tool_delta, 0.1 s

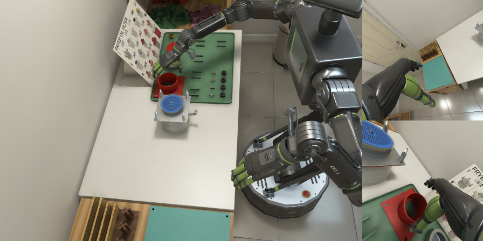R -182 1233 1139, -13 99 -6, -91 -14 -39, 96, tips 15 -21 118, 21 114 119, 4 116 120, -13 116 116, -28 112 97. L 130 870 409, 0 100 0, 100 0 6, 96, tips 15 12 123, 21 -106 124, 4 -106 125, -13 -107 122, -28 -104 102. Base. Camera 2087, -8 82 57, 100 9 0

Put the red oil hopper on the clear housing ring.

R500499506t500500500i500500501r500500500l500500500 L500500500 B500500500
